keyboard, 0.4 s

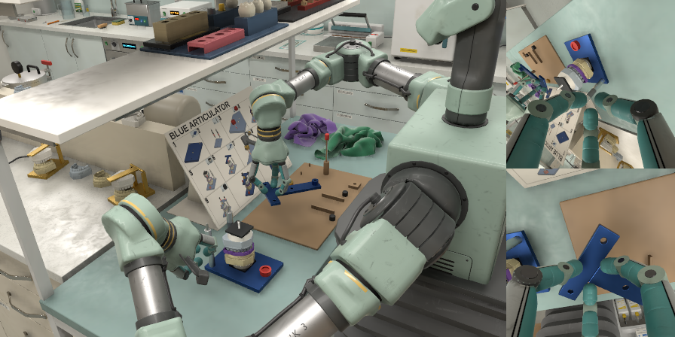R 13 638 1047, 0 100 0, 97 0 26, 27, tips 0 -19 144, 19 11 145, -20 11 145. L -138 578 716, 27 75 61, -31 67 -68, 12, tips 0 14 147, 12 -7 146, -12 -7 147. Base. Camera 763, -3 48 88, 100 6 0

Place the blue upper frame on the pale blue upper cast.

R> a40 r30 s46 e17 x15 middle 0 1 0
